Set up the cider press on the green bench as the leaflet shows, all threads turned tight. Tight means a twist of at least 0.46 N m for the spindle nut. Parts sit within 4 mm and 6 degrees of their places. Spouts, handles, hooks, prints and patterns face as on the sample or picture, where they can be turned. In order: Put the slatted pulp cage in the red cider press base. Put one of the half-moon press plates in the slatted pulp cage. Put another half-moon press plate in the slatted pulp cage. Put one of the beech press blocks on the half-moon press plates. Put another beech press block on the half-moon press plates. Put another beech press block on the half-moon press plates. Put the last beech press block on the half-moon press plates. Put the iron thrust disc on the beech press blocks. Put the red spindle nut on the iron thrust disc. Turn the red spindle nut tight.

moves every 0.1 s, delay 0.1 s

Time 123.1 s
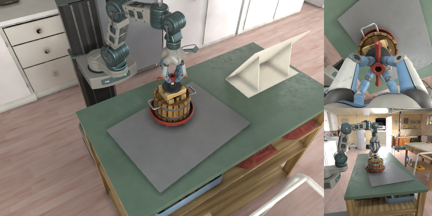C546 R507683478500600500432500427030t500477656i524500657m500525657r475500657e451623522

R499501500500542499500i458501470r542501471
R499501500500531500500i458501470r542501471
R499501500500517500500i458501470r542501471
Ri458501470r542501471
Ri458501470r542501471
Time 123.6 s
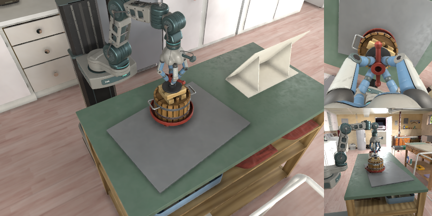C546 R507683478500600500401500485030t500477656i524500657m500525657r475500657e453623524

Ri458501470r542501471
Ri458501470r542501471
R499502501t500517491i470502483m500466481r530502483
Rt500500501i497501500m500485495r503501500
Rt500469508i549501506m500519506r451501506
Rt500443505i587500490m500549506r413500490
Rt500437499i591500481m500558503r407500479
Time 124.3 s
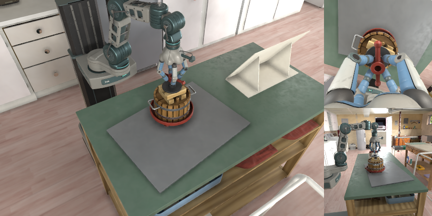C546 R507684478500600500401500485050t500461662i543500664m500530660r457500663e452623525

Rt500464496i561500476m500547498
Rt500481494m500532493r472500482
Ri510500492r490500491
Ri506500495
R503499500t500510499m500492498r498500498
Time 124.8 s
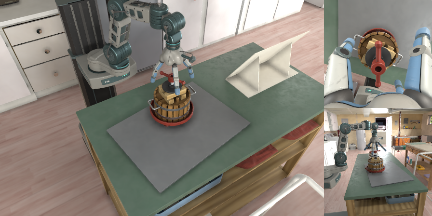C546 R507684478500600500401500485161t500408658i621500641m500591658r378500639e452623525

R509498500t500512500
R516498504t500511500m500489500
R521499509t500511500m500489500
R520500517500498500500t500511500m500488500
R515500524500496500500t500510500m500489500
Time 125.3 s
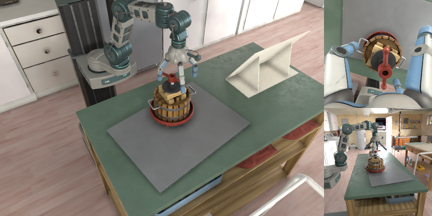C546 R514683480500600500401500485136t500424658i624500638m500578658r376500638e457624524

R517500530500494500500t500503500m500494500r501500501
R526500535500491500500t500513500i498500502m500478500r504500504
R536500527500490500500t500524499i495500505m500461497r507500506
R542500508500490500500t500531496i493500506m500450492
R535501483500490500500t500491499i502500498m500510499r497500497
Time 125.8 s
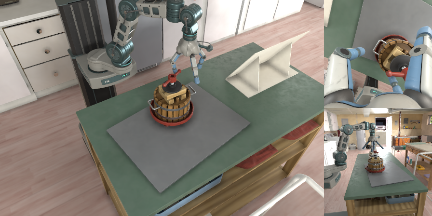C546 R528683494500600500404500471086t500446658i621500641m500550658r380500642e463626529

R520501464500489500500t500480501m500527501
R497501456500490500500
R474502456500490500500m500525500
R457500470500490499500m500508500
R448499492500490499500m500502500
